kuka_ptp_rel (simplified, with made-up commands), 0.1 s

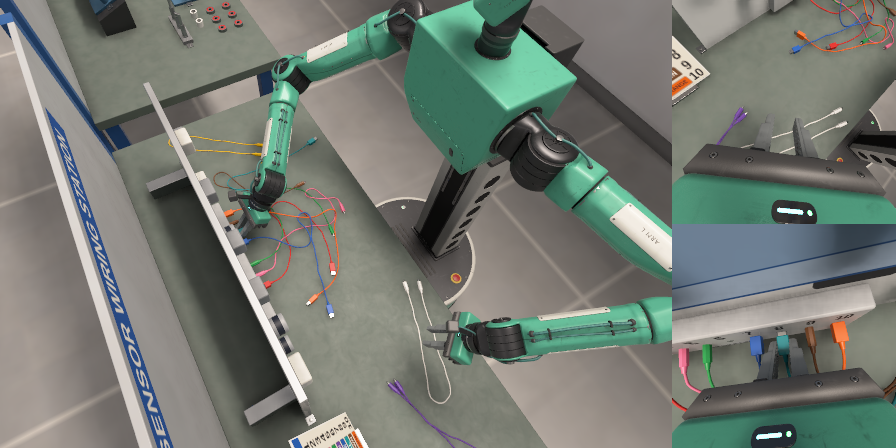R joints 50 33 -77 90 25 -63 66, 679 -157 57, 57 1 -82, 1 -100 -1, 16. L joints 91 102 -119 125 96 -37 -40, 396 417 184, 36 -45 -81, -78 -63 0, 28. Torso joints 715. Base. Camera 754 497 1216, -26 -40 -88, -87 49 3

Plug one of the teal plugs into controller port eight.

R: PTP_REL {A1 0.20, A2 -0.38, A3 0.08, A4 -0.88, A5 0.32, A6 0.33, A7 -0.45}
R: GRIP(0.0)
L: PTP_REL {A1 0.00, A2 -0.10, A3 -0.02, A4 -0.07, A5 0.03, A6 0.01, A7 0.02}
SET_base({forward -0.3, left 0.0, turn_left -0.02})
